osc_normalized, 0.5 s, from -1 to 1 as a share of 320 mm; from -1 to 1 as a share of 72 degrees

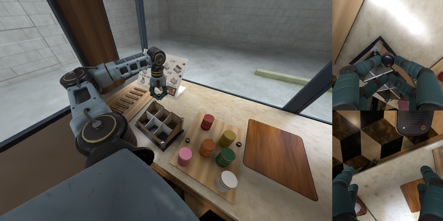R 342 -328 334, 0 0 -100, 0 100 0, 112, tips 19 -66 131, 19 66 131, -19 66 131, -19 -66 131. L 356 509 168, 1 0 -100, 88 -48 1, 18, tips 19 17 131, 19 -17 131, -19 -5 127, -19 7 127. Base. Head 55 45. Camera 98 68 564, 40 58 -71, 82 -57 0

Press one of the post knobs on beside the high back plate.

[0.000, 0.000, 0.000, 0.000, 0.000, 0.000, -1.00, 0.000, 0.000, 0.000, 0.000, 0.000, 0.000, 0.000, 0.000, 0.000, 0.000, 0.000, 0.000, -0.031, 0.033, -0.019, -0.001, -0.002, -0.028, 0.95, 0.000, 0.000, 0.000, 0.000, 0.000, 0.000, 0.000, 0.000, 0.000, 0.000, 0.000, 0.000, 0.000, 0.000, 0.000, 0.000, 0.000]
